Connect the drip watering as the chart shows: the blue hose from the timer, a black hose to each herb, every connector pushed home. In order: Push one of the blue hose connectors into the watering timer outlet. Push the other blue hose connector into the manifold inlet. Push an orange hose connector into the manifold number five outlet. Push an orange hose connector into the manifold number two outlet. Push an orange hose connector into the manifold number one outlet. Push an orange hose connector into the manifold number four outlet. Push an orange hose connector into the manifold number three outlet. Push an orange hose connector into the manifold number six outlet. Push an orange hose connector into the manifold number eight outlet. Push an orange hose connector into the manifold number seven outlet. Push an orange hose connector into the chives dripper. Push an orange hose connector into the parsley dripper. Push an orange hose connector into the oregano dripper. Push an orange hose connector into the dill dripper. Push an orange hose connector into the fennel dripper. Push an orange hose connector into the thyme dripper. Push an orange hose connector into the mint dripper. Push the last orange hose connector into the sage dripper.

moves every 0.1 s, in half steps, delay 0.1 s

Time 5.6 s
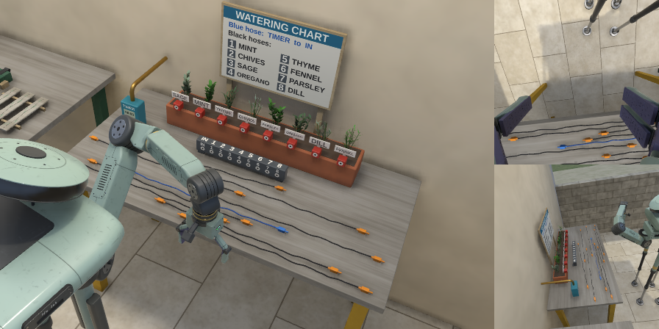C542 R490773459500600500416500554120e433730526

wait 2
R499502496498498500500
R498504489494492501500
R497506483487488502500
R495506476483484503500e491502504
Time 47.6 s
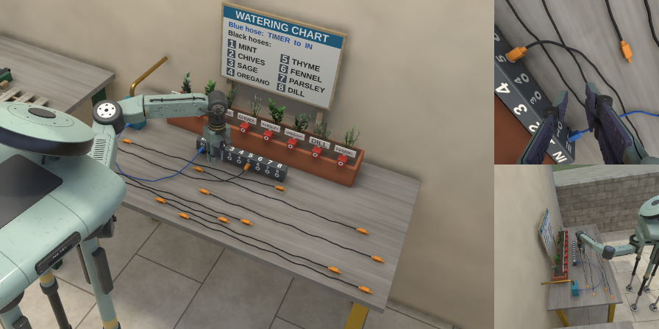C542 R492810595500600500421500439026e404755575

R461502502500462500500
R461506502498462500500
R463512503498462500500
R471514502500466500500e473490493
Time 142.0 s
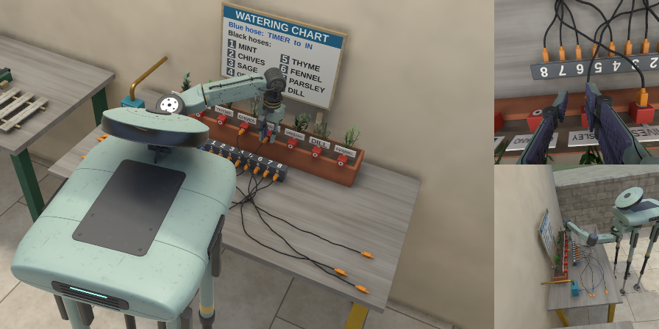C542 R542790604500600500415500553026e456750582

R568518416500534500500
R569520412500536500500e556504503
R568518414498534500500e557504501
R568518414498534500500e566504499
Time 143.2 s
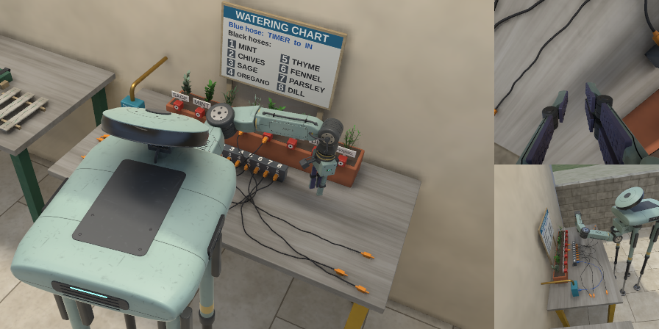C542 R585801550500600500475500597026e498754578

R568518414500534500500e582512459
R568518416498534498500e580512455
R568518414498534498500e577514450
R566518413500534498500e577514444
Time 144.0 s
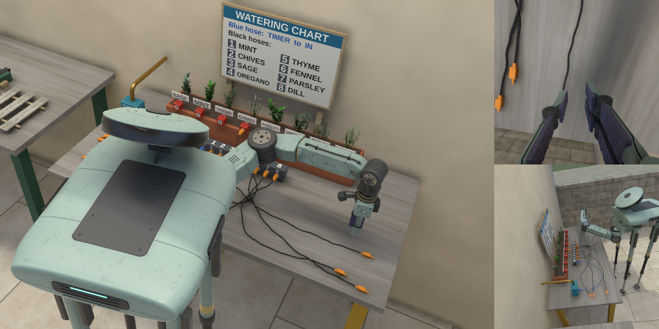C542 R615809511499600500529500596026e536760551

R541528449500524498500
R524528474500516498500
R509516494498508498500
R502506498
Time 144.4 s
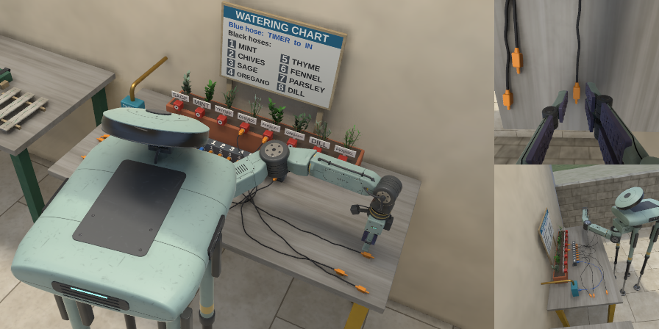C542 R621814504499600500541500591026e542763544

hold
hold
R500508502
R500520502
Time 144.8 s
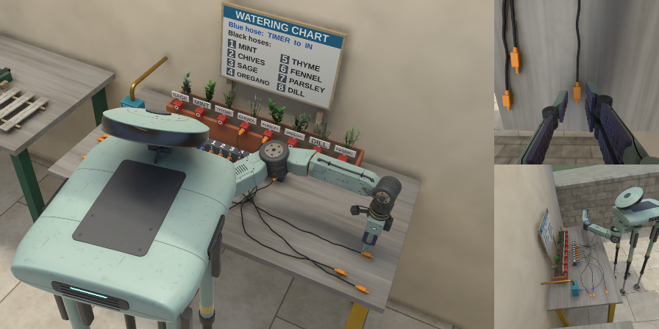C542 R621814503500600500541500591026e541764545

R499534504
R500542502502500500500
R500538502
R500526498e500506502
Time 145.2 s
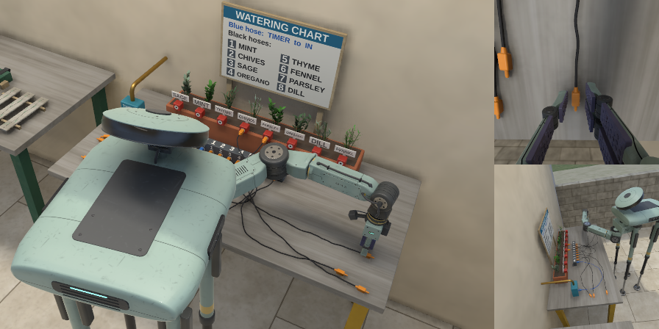C542 R621823504500600500541500591026e542768546

R500512500
hold
hold
R500500500500500500474
R500500500
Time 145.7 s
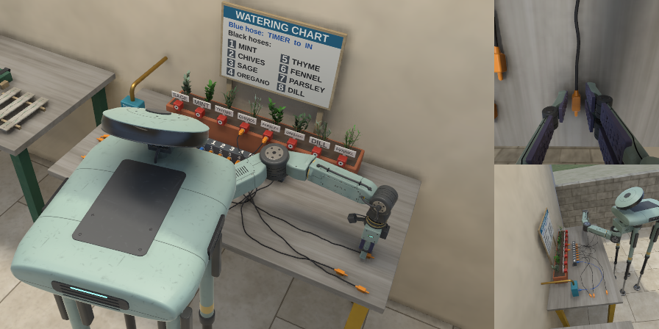C542 R621824504500600500541500591026e542768546

hold
hold
hold
hold
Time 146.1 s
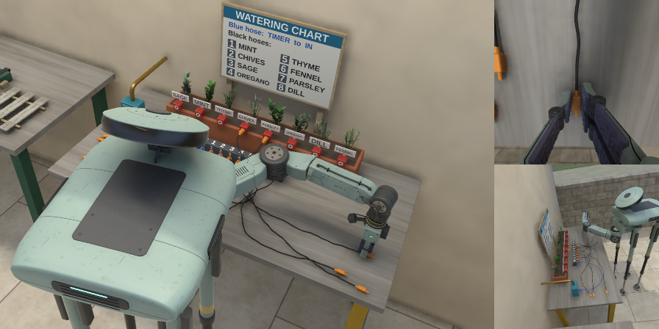C542 R621824504500600500541500591014e542768546

hold
hold
R500484500500498500500
R500464500500494500500
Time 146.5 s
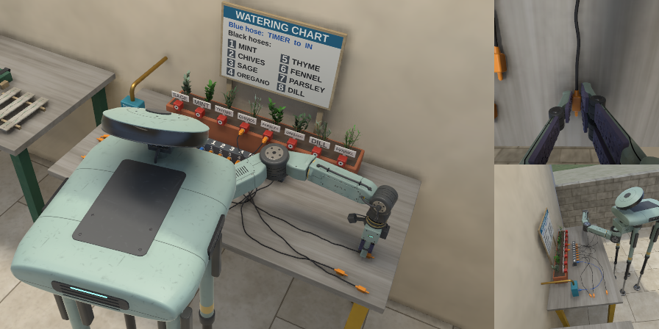C542 R621824504500600500541500591013e542768546

R498432502500482500500
R495410507500470500500e491452492
R476410528500464500500e477450514
R457424551500462500500e460456539
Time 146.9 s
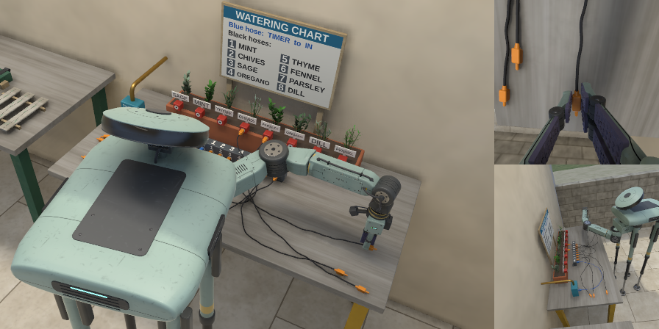C542 R621812504500600500530500595013e541762545

R443452572498462500500e440468563
R432474582498462502500e430478572
R427488587500462502500e424486572
R428492585500462502500e423488566
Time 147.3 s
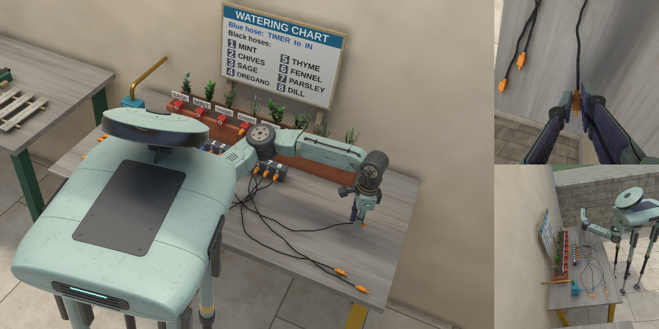C542 R610800518501600500503500600013e529755557

R427492587500462502500e418488561
R427490589500462502500e418490555
R428490585500462502500e419492547
R428490585500462502500e412490543
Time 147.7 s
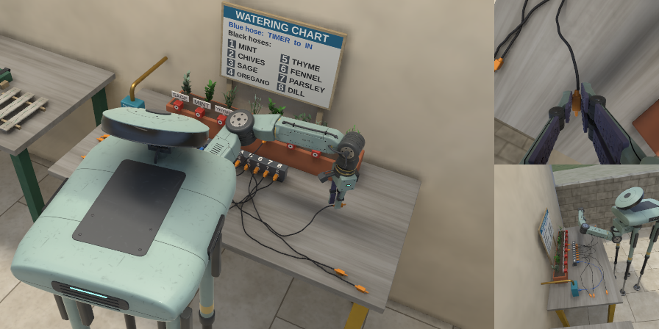C542 R595798536501600500475500597013e512752570

R428492585500462502500e415492536
R430492586500462502500e414496532
R430492586500464502500e415494526
R428490585500464500500e416492520
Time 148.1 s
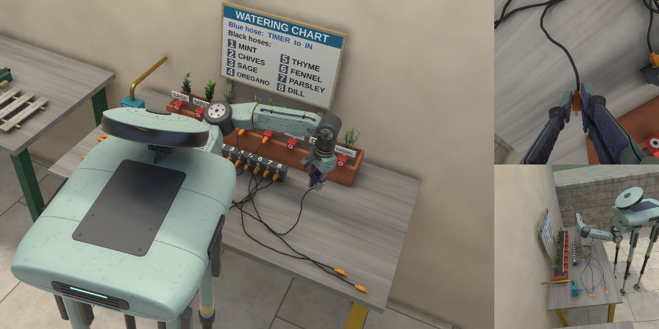C542 R580796554501600500449500586013e494751578

R428490585500462500500e418492514
R430490586500462502500e421494509
R431492588500462502500e427496506
R437494589502462502500e436498503
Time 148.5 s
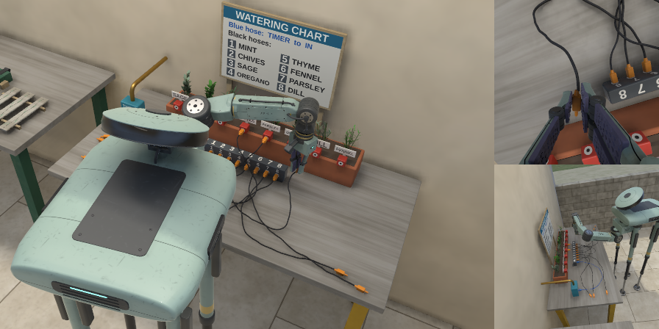C542 R565794572501600500428501569013e476749581

R463506593502462500500e465504503
R492520590500466500500e497512505
R510524571500476500500e515512505
R515518546502486500500
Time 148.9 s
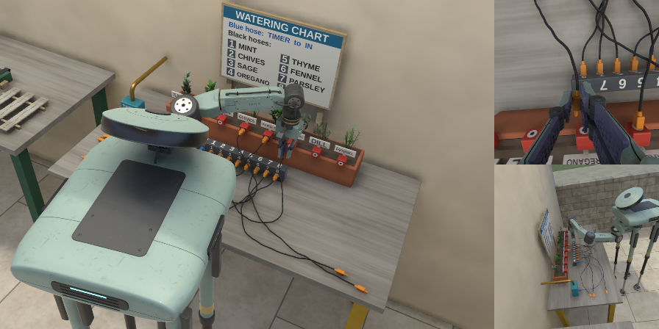C542 R556795591500600499412501548013e468751582

R511508518
R505502505
hold
R500500500
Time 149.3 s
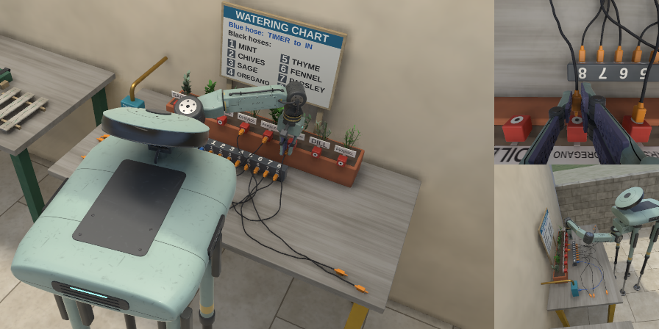C542 R558797597500600500409500542013e470752583

hold
R501500504500498500500
R502500509
R504500513
R505500513
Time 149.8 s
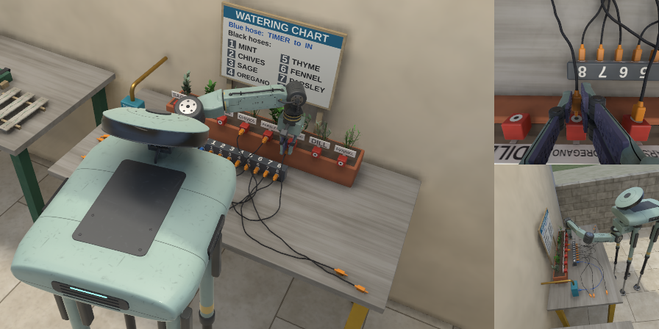C542 R559797598500600500409500541013e471752583

R507500516
R509502516
R509502518500498500500
R509502518
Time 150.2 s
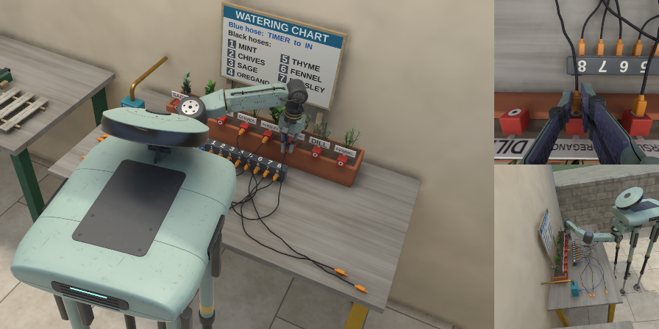C542 R560797600500600500409500541013e473753583

R509502516
R506502511
R503502505
R500502500
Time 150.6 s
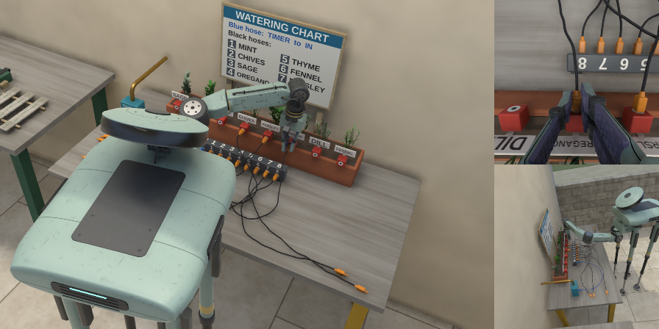C542 R560797601499600499409500541013e474753583

R500502498
hold
hold
R500502500500502500514
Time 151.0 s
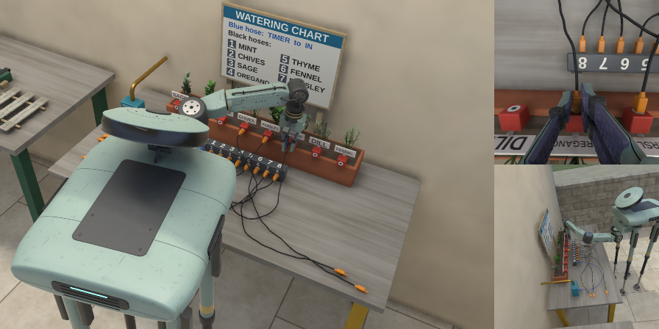C542 R560797601500600500409500540013e473753583

R500502500500502500513
hold
hold
hold
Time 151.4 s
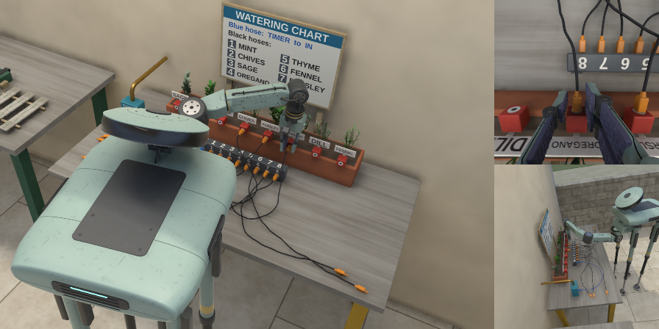C542 R560798601500600500409500541026e473753583

hold
R498490498
R499474496
R502464480500508500500e504476491
R510466451500524500500
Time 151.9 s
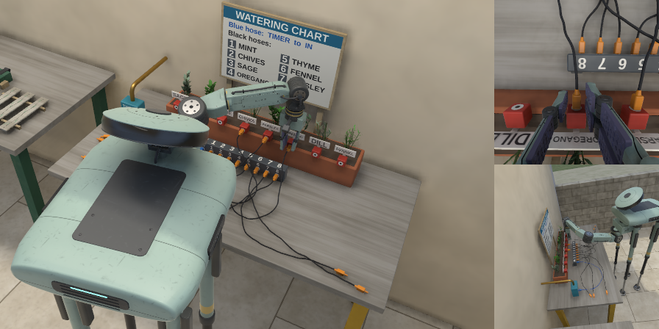C542 R560794601500600500409500542026e473752583

R519478424500534500500
R528500410500538500500
R532516402500540500500e527502499
R533522398498542502500e531504498
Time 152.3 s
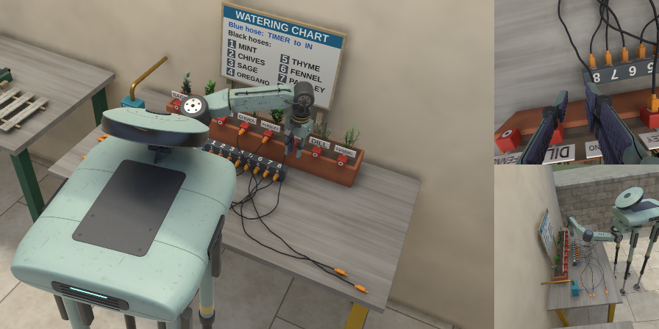C542 R565791585500600501422500562026e475749582

R533518398498540502500e538504495
R532520400498540500500e542510496
R532518400500540500500e544508495
R532518400500540500500e551508492
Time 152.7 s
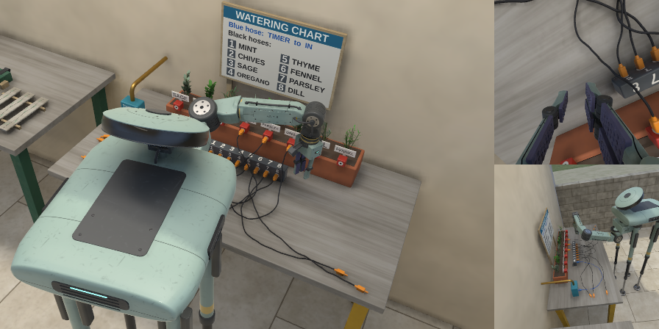C542 R571796563500600500444500583026e483750581

R533520398498540500500e556508487
R532520400498538500500
R532520400498540500500
R533520398500540500500
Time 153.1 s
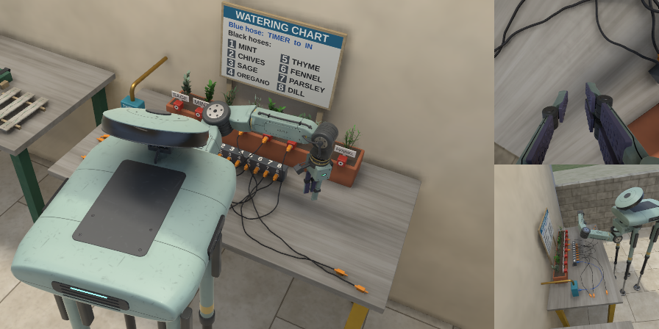C542 R578800542500600500470500595026e495752578

R532520400500540500500e567506473
R533520398498540500500e568506467
R532520400498540500500e569508463
R533520398498540500500
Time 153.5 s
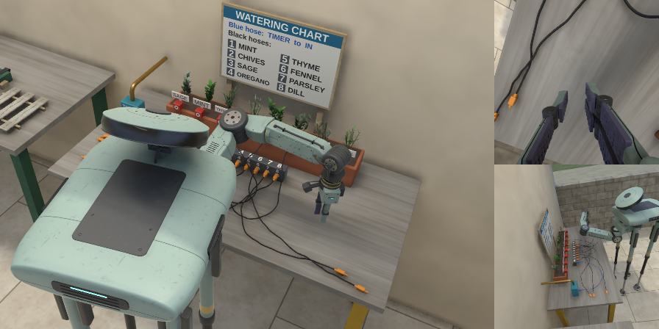C542 R585804521499600500499500600026e509754572

R533518398500540498500
R533520398500540498500
R532520402498540500500e564512446
R531524404498538500500e560512443
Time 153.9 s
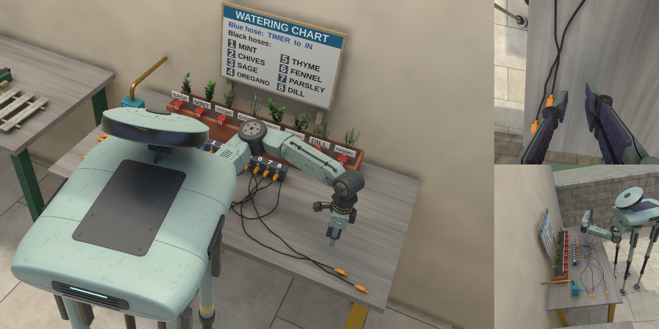C542 R592808500500600501528500596026e525757562

R526526422500532498500
R516530452500524498500
R506524481498514500500
hold
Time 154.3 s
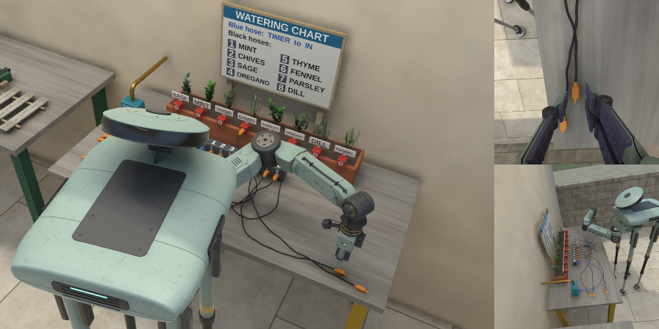C542 R596814486500600501548500588026e535760552

R500502500
R500500500500500498500
R500500500
hold
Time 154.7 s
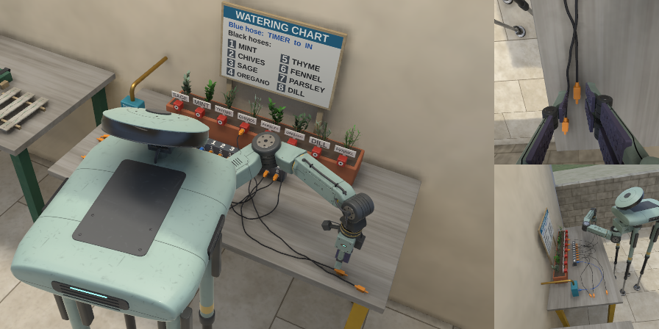C542 R596815485500600500549500587026e536761552

R500504500
R500512502
R500526502
R502540502
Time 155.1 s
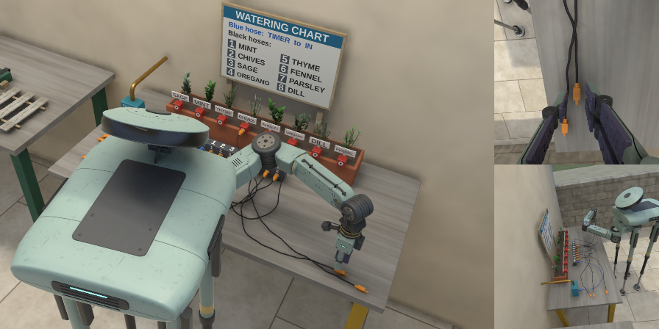C542 R596816486500600500549500587026e536762552

R500540500e502514502
R500532500
R500518500
hold
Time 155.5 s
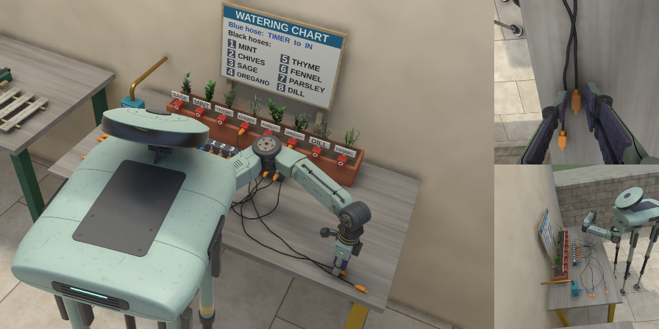C542 R596824486500600500549500587026e536765553

R500500500500502500500
R500500500500502500474
R500500500
hold
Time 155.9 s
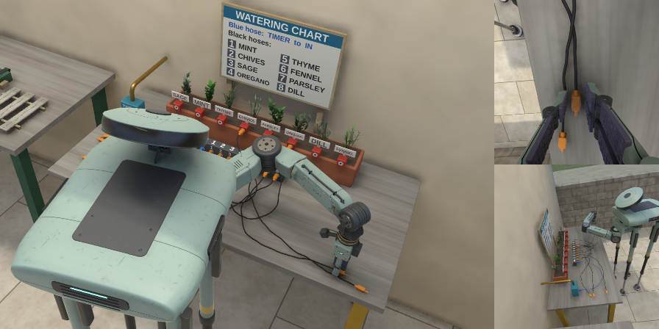C542 R596824486500600500549500587023e536765553

hold
hold
hold
hold
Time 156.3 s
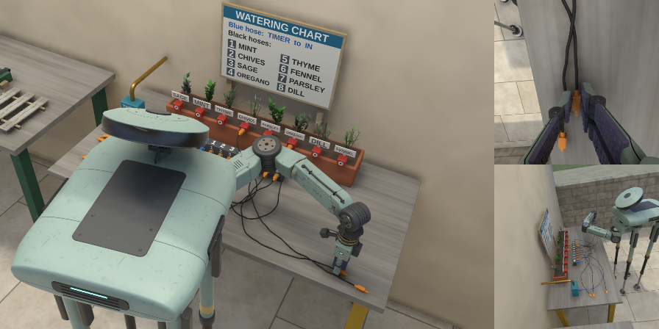C542 R596824486500600500549500587013e536766553

hold
R500484500500496500500
R500464500500490500500
R500436502500480500500
